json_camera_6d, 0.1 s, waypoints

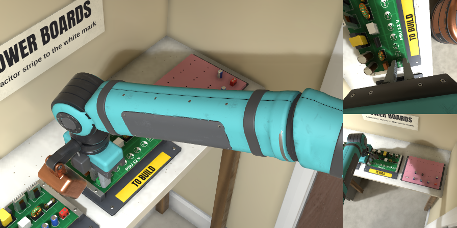R -141 127 1033, 2 64 77, 77 48 -42, 17. Camera 873, 3 -68 -73
{"arm": {"position": [-0.141, 0.127, 1.033], "rotation": [0.632, -0.604, 0.485, 0.774, 0.477, -0.416], "gripper": 0.017}}

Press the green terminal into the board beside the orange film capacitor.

{"arm": {"position": [-0.141, 0.131, 1.037], "rotation": [0.632, -0.604, 0.485, 0.775, 0.475, -0.418], "gripper": 0.000}}
